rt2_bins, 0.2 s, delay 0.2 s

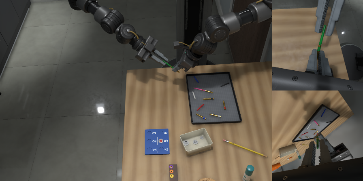R 534 -88 148, 14 81 -57, -87 38 32, 12. L 545 -33 120, -10 -56 -82, -98 18 0, 6. Camera 1509 87 1106, -62 -21 -75, -20 97 -10

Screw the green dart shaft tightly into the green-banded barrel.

0 128 128 128 108 65 177 226 128 128 128 128 128 128 255
